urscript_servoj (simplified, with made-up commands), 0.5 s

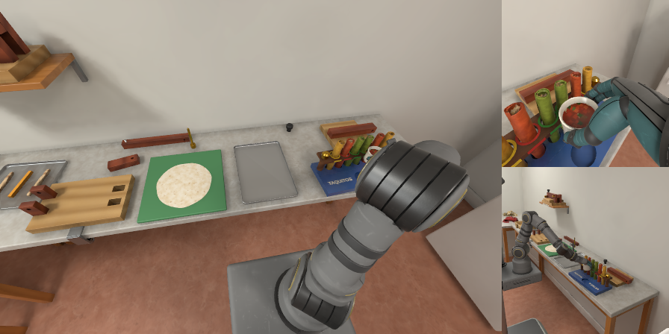R joints 37 12 -26 116 86 33 -47, 398 -354 145, 63 26 -73, 38 -92 0, 50, tips 13 7 104, 18 69 105, 3 69 105. Torso joints 522. Base. Head -10 50. Camera 15 145 630, 63 -11 -77, -17 -99 0
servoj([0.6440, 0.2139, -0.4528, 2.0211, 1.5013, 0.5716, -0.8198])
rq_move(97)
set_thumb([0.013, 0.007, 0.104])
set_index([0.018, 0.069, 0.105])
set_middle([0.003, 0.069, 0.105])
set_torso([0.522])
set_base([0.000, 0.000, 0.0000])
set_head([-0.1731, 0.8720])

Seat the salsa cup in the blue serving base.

servoj([0.7044, 0.3592, -0.4328, 2.0571, 1.7559, 0.6561, -1.1173])
rq_move(143)
set_thumb([0.014, 0.021, 0.103])
set_index([0.018, 0.060, 0.104])
set_middle([0.004, 0.063, 0.104])
set_base([0.000, 0.000, -0.0001])
set_head([-0.1715, 0.8724])
